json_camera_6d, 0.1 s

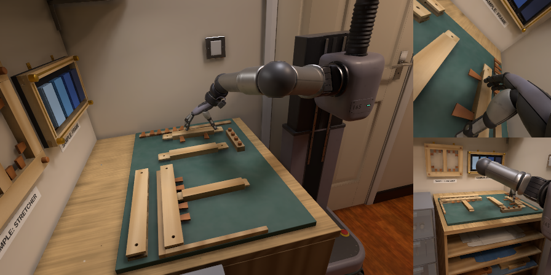R -23 -35 911, 6 90 44, -99 -1 16, 81, tips 12 -19 99, 18 95 101, 3 95 102, -10 95 99. Base. Camera 449, -8 -88 -46
{"arm": {"position": [-0.023, -0.035, 0.911], "rotation": [-0.144, 0.440, -0.886, -0.988, -0.006, 0.157], "gripper": 0.081, "thumb": [0.012, -0.019, 0.099], "index": [0.018, 0.095, 0.101], "middle": [0.003, 0.095, 0.102], "ring": [-0.010, 0.095, 0.099]}, "base": [0.000, 0.000, 0.000]}

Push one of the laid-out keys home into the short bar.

{"arm": {"position": [-0.051, -0.036, 0.911], "rotation": [-0.546, 0.408, -0.732, -0.836, -0.209, 0.508], "gripper": 0.081, "thumb": [0.012, -0.014, 0.101], "index": [0.018, 0.093, 0.101], "middle": [0.003, 0.094, 0.103], "ring": [-0.010, 0.094, 0.100]}, "base": [0.000, 0.000, 0.000]}
